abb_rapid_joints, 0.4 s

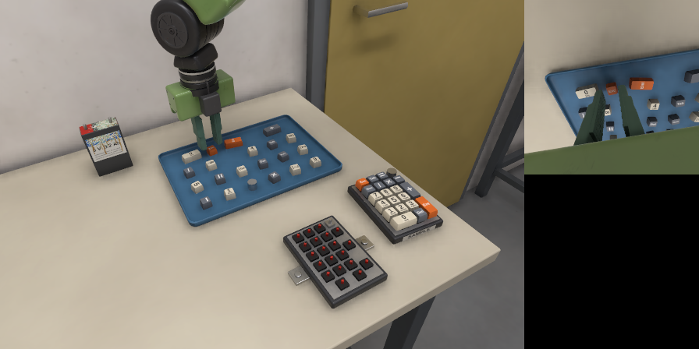R joints 7 45 88 0 48 35, 943 -109 22, 0 0 -100, -67 -75 0, 23. Torso joints 551. Base. Camera 655 434 452, 24 -72 -65, -96 -28 -5
MoveAbsJ [7.1,44.7,87.5,0.1,47.9,34.6], vmax, fine, tool0;
g_MoveTo 22.7;
Set_torso [550.6];
Set_base [0.0,0.0,0.0];

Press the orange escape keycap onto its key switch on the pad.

MoveAbsJ [7.1,45.2,88.1,0.1,46.8,34.6], vmax, fine, tool0;
Set_base [0.1,0.0,0.0];
